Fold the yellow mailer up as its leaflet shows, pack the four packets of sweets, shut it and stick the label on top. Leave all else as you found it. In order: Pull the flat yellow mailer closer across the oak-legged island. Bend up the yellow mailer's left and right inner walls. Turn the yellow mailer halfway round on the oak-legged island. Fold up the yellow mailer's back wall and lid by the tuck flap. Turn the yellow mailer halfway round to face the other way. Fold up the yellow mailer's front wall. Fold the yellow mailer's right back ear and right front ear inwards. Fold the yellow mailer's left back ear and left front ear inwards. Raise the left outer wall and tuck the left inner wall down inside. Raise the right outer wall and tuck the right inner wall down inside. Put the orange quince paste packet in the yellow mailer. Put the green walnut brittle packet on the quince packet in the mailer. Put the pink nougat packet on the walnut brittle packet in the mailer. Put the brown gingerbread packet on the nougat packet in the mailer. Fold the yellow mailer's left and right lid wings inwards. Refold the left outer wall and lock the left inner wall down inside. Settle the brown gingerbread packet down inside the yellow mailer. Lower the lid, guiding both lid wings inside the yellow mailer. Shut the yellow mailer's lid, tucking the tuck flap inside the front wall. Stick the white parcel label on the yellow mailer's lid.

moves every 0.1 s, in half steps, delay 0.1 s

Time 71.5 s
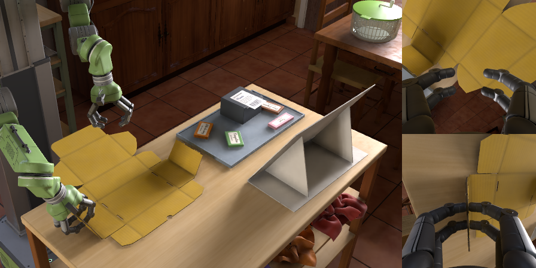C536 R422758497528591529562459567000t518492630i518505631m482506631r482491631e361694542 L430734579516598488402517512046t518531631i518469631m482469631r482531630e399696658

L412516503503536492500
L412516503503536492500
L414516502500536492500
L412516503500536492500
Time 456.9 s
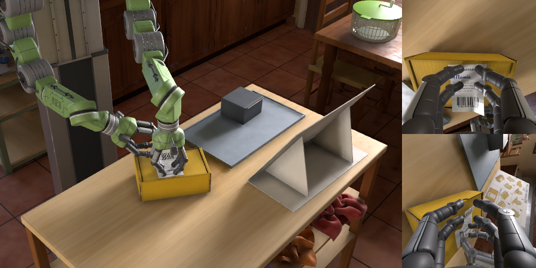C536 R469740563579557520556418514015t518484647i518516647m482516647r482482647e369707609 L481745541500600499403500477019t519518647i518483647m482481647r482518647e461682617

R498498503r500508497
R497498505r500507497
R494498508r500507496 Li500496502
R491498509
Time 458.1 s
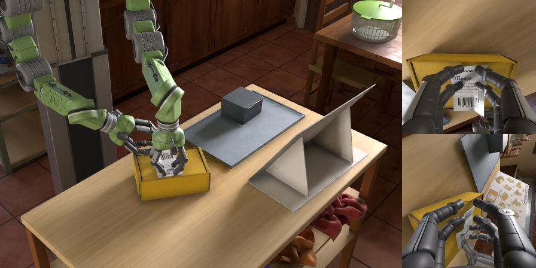C536 R467740566579557520556418514015t518484647i518516647m482516647r482489644e367707612 L481745541500600499403500477020t519518647i518483647m482481647r482519647e461682616

Rr500498502 L498518506m500501500
Rr500494503 L499522504
Rr500494502 L499524504i500495502r500501500
L500526507r500500501
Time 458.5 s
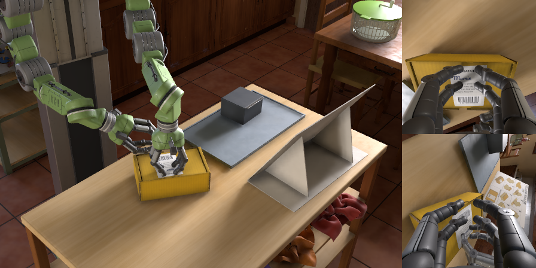C536 R466740566579557520556418514015t518484647i518516647m482516647r482486646e367707612 L481745541500600499403500477020t519518646i518482646m482480647r482518647e461682616

R500502500 Lm500502500r500500501
R496502499 Lr500499500
R494502498 Lm500503500
R496502499
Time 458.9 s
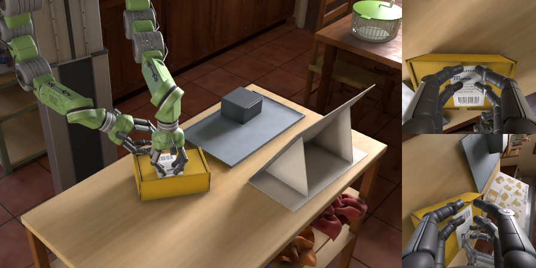C536 R465740566579558519556418513015t518484647i518516647m482516647r482484646e366707612 L481745541500600499403500477020t519518646i518482646m482481647r482519647e461682616

R496504499
R496504499
Lm500503499
Lm500504499
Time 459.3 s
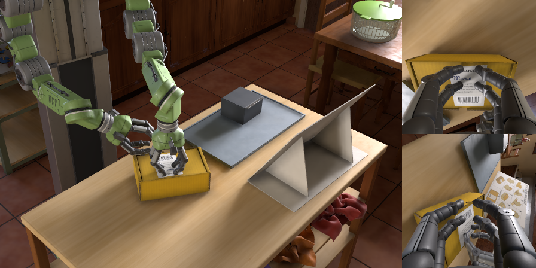C536 R464740566579557520556418514015t518484647i518516647m482516647r482484646e366707613 L481745541500600499403500477020t519518646i518482646m482481647r482519647e461682616

Li500495503
Lt500501501m500501500
Lm500498500
Lm500498501
R502502497
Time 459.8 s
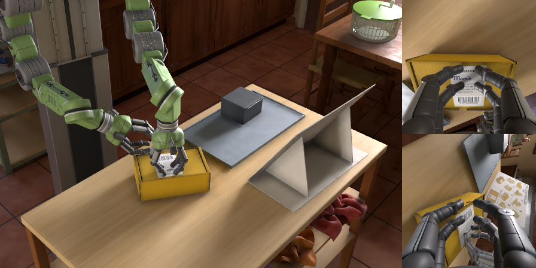C536 R464740566579557520556418514015t518484647i518516647m482516647r482484646e366707613 L481745541500600498403500477020t519518646i518482646m482483646r482518646e461683617

Lt499502501
R502502497
hold
Lm500499500r500499500
hold
R498500499 L500524507
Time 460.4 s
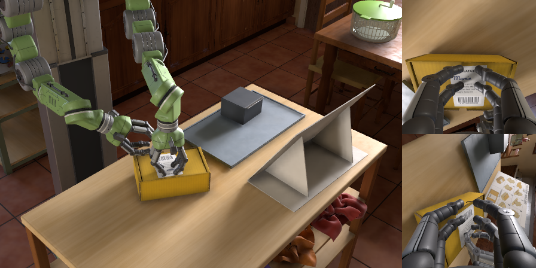C536 R465741566579558520556418514015t518484647i518516647m482516647r482484646e366707613 L481745541501600498403500477020t518518646i518482646m482482646r482518646e461683617

R492496497 L500518507
R487492494 L500512507r500498500
R485490494 L498506506r500499500
R483488496 L498500506t500502501r500501500
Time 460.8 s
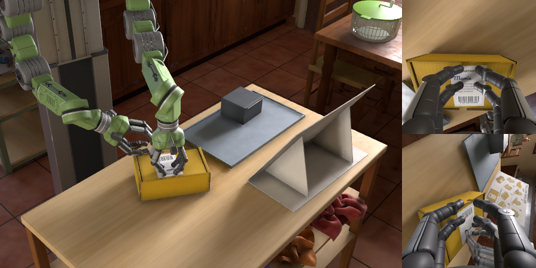C536 R462739564579558520556418513015t518484647i518516647m482516647r482484646e366707613 L481745541500600499403500477021t518519647i518482647m482482646r482517646e461682617

R482488497 L498494506r500501500
R487490498 L501492506t501500500
R493496500 Lt501499499
Re502518501 Lt500498499i500502498
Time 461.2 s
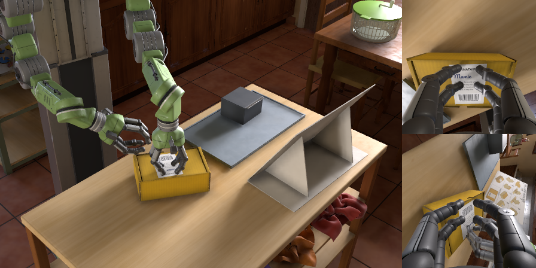C536 R459737563579558520556418513015t518484647i518516647m482516647r482484646e365706614 L481744542500600500403500477026t519519647i518477649m482482646r482518647e461681617

R494496498t500496500i500504500m500504500r500496500 L499496504t500502500i500501498m500497500r500504500
R473484483499500504500t500491500i500509500m500509500r500491500 L496486512t500507500i500496498m500492500r500508500
R455472471497500508500t500486500i500514500m500514500r500486500 L495480518
R448466463498500510500t500487500i500514500m500514500r500486501 L493480524
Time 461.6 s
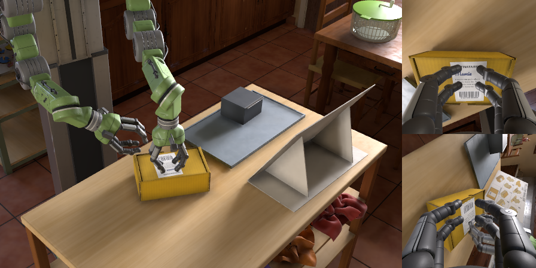C536 R454734560578560519558420514032t518476647i518523647m482523647r482477646e366706614 L481742544500600500403500477032t519524647i518476647m482476647r482524647e461681619

R448466463498500510500t501500500i500501500m500501500r500499500 L492486529t500502500
R450464463498500510500t500499500i500502500m500502500r500498500 L493494531e496512524
R450464463496500512500t500494500i500506500m500506500r500494500e512494469 L493498531e494512525
R499502502500500500500t500490500i500510500m500510500r500490500 L500500500500500500500
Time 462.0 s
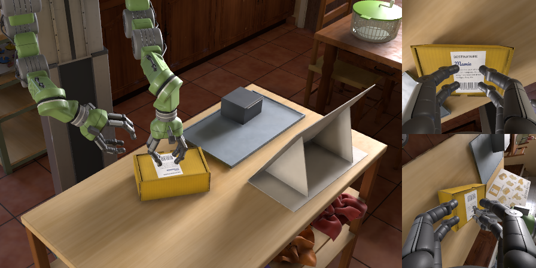C536 R448730555575563518561422515048t518467647i518531647m482531647r482469647e367704612 L479740547500600500403500477036t519526647i518474647m482474647r482526647e460682622

hold
Ri500505500
Rr500498500
hold
R497500498 L500498507
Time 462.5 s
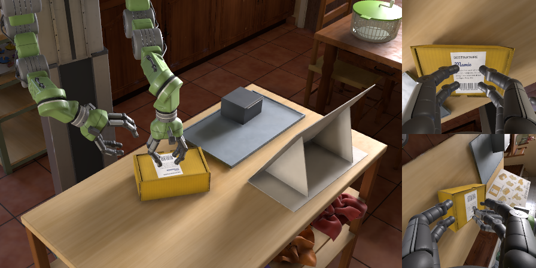C536 R448730555576563519561422515059t519463647i518538647m482537647r482463647e367704612 L479740547500600500403500477036t519526647i518474647m482474647r482526647e460682622

R500498503500500500500 L500498503
hold
R500498500 L500500500
hold
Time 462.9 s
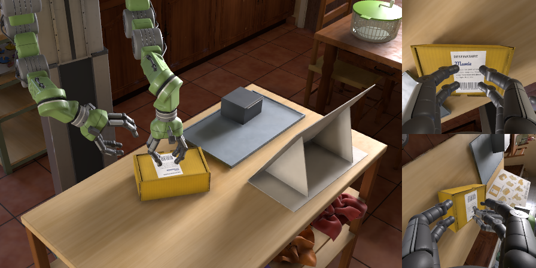C536 R448730555575563519561422515059t519463647i518538647m482537647r482463647e367704612 L479740547500600500403500477036t519526647i518474647m482474647r482526647e460682622

hold
R500498493496500512500 L499498502
R503496485494502525500
R505496482493502531500
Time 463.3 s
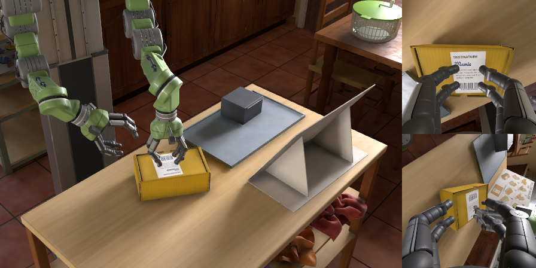C536 R448730553570570517568428517059t519462647i518538647m482537647r482462647e368702609 L479740547500600500403500477036t519526647i518474647m482474647r482526647e459682622

R505496479491502533500
R500492466491500530500
R493490451493500527500
R490488441494500525500
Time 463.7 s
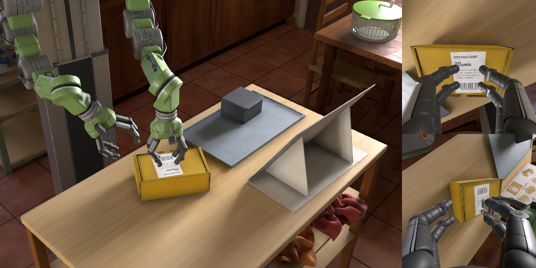C536 R447729545553584513582446520059t519462647i518538647m482537647r482462647e374698600 L479740547500600500403500477036t519526647i518474647m482474647r482526647e459682622

R488488438493500524500
R488488438493500524500
R485486438494500523500
R481480440493500520500
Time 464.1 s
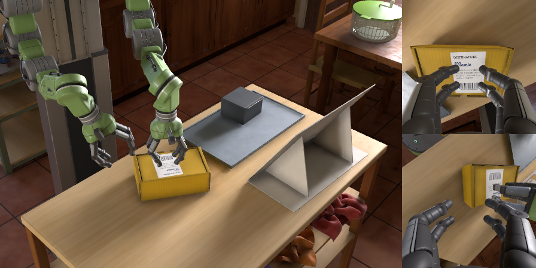C536 R444727530536593509590463522059t519462647i518538647m482537647r482462647e382692588 L479740547500600500403500477036t519526647i518474647m482474647r482526647e459682622

R476478444494502515500
R475476446494502515500
R477478450495500514500
R486486468497500508500
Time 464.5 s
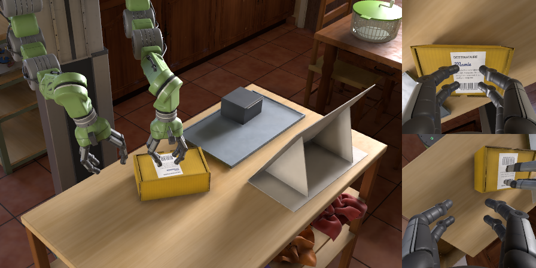C536 R438722518526596506594473523059t519462647i518538647m482537647r482462647e386685579 L479740547500600500403500477036t519526647i518474647m482474647r482526647e459682622

R494494491498500503500
hold
hold
hold
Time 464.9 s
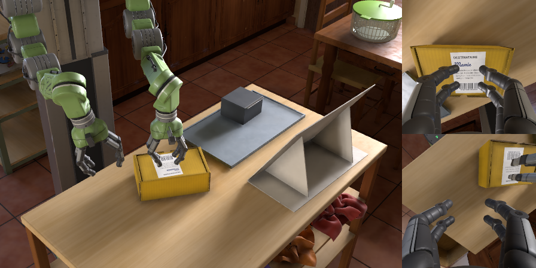C536 R438722517525597506594474523059t519462647i518538647m482537647r482462647e386685578 L479740547500600500403500477036t519526647i518474647m482474647r482526647e459682622

hold
hold
R499498504
hold
hold
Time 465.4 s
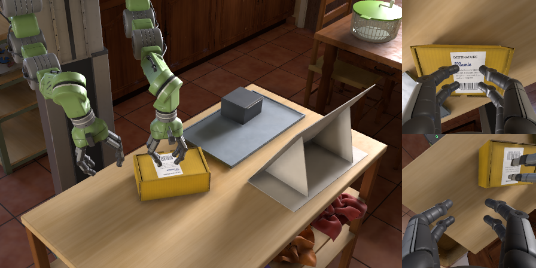C536 R438722518525597506594474523059t519462647i518538647m482537647r482462647e386685578 L479740547500600500403500477036t519526647i518474647m482474647r482526647e459682622

hold
L496500524
L492506543
L491516548
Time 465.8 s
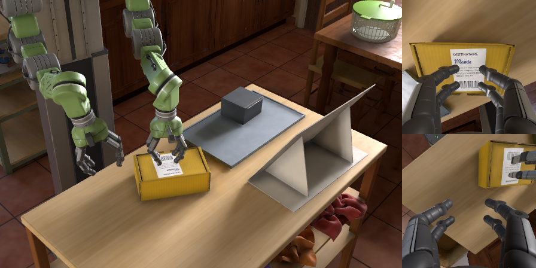C536 R438722518525597506594474523059t519462647i518538647m482537647r482462647e386685578 L479741551500600499403500477036t519526647i518474647m482474647r482526647e458683627

L494524537
L497524522
L500520507
L500516500
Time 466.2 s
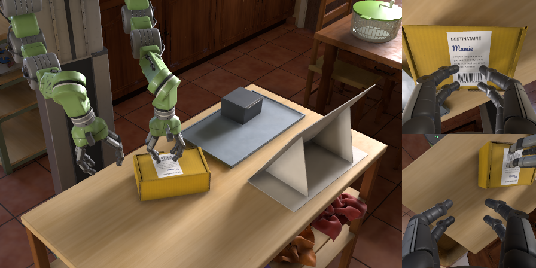C536 R438722518525597506594474523059t519462647i518538647m482537647r482462647e386685578 L478746556500600500403500477036t519526647i518474647m482474647r482526647e457686631

L500514500
hold
hold
hold
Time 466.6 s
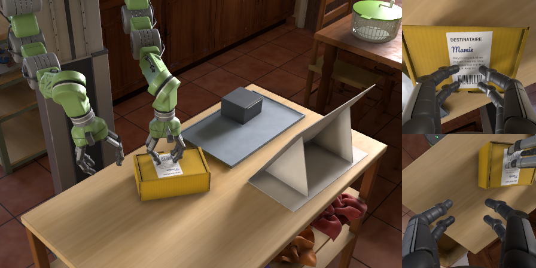C536 R438722518525597506594474523059t519462647i518538647m482537647r482462647e386685578 L478746556500600498403500477035t518526646i518474646m482474646r482526647e457687631

L499504502t500498500i500502501m500503500r500497500
L500496500t500492500i500507501m500508500r500492500
L501488498t500488500i500511500m500512500r500488500
L501482498t500495500i500506500m500505500r500495500
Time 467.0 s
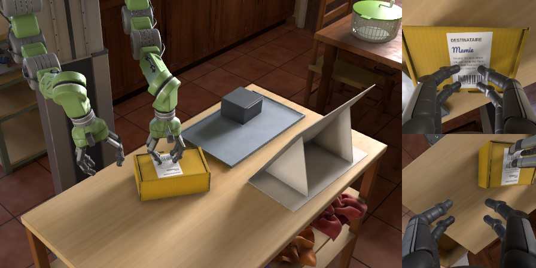C536 R438722518525597506594474523059t519462647i518538647m482537647r482462647e386685578 L478745555500600499403500477019t518517647i518482647m482482647r482517647e458686630

L501482496t500491497i500515495m500515495r500485495
L504488491t500498500i500502500m500502500r500498500
L505494486t500498499i500503499m500503499r500497499
L506498485t500491497i500512495m500512495r500488495
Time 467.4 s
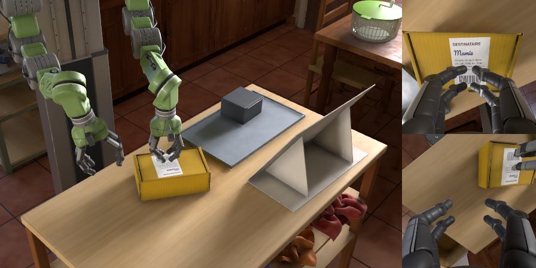C536 R438722518525597506594474523059t519462647i518538647m482537647r482462647e386685578 L479743553500600500403500477010t518513645i518487645m482488645r482512645e458684628

L504508491t500499500i500501500m500501500r500499500
L501516498t500494498i500509497m500509497r500491497
L498522503t500505502i500493503m500494503r500506503
L499518502t500504502i500494503r500506503
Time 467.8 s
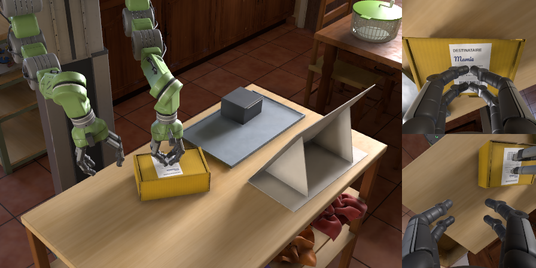C536 R438722518525597506594474523059t519462647i518538647m482537647r482462647e386685578 L479746551500600500403500477000t518509644i518493643m482493644r482507644e459685626

L500510503500500500500m500494503
Lt500505503
R500500500 Lt500505503i500495502r500503501
Li500495503m500497501r500503501
L499504504t500509503i500491503m500494501r500506501
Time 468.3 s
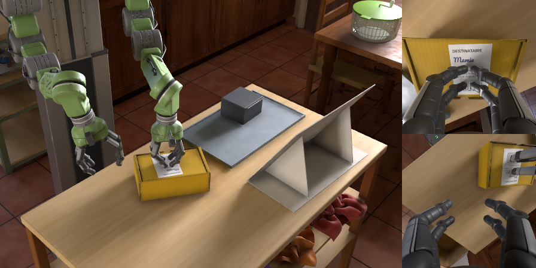C536 R438722518525597506594474523059t519462647i518538647m482537647r482462647e386685578 L479746551500600499403500477005t518510645i518490645m482488646r482512646e459685626

L501476506t500517503i500484503m500487501r500513501
L507442507t500524501i500477501m500485500r500516500
L522424513t500519499i500481499m500484500r500516500
L539430525t500513499i500485499m500484500r500516500e515474506
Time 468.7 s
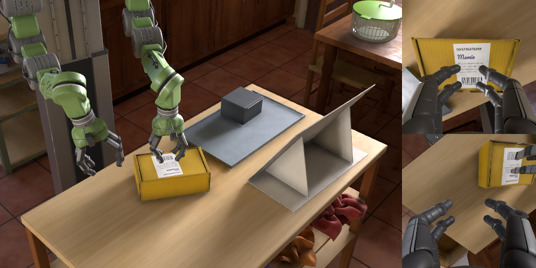C536 R438722518525597506594474523059t519462647i518538647m482537647r482462647e386685578 L482736552500600500403500477047t518532647i518470647m482473647r482527647e460680627

L552438534r500511500e521482508
Re501502498 L558444536t500502500i500496500e523478509
L562450536
L564454538
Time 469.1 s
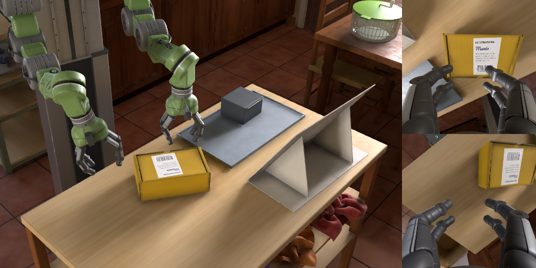C536 R438722518525597506594474523059t519462647i518538647m482537647r482462647e386685578 L494724559500600499403500477060t518538647i518462647m482463647r482538647e464676630

L562460544
L562462548500502500500e524494514
L562468551500504500500e525502513
L563472554
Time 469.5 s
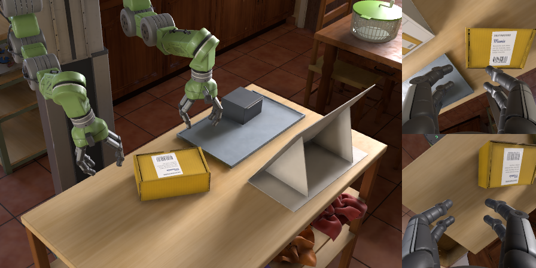C536 R438722518525597506594474523059t519462647i518538647m482537647r482462647e386686578 L509716570500600499402500478060t518538647i518462647m482462647r482538647e469674634

L563472554503502500500
L558476550503502500500
L537484531501502498500
hold
